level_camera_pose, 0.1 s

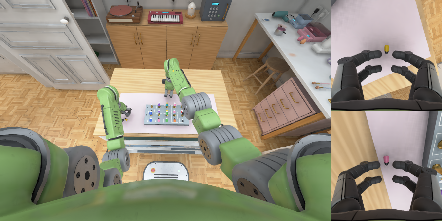R 28 712 538, -3 100 1, -18 0 -98, 23, tips 19 -20 131, 18 19 130, -18 20 130, -18 -20 130. L -281 712 344, -2 100 2, -57 0 -82, 20, tips 18 18 130, 18 -18 130, -18 -18 130, -18 18 130. Base. Camera 747, 0 88 48, 100 0 0
R507678384497600501482500402023t500500500i500500500m500500500r500500500 L430678336498600502443500418020t500500500i500500500m500500500r500500500 B500500500

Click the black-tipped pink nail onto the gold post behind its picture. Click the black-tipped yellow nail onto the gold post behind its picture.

R507679385497600500483500401023t500499500 L430679336498600502442500418020
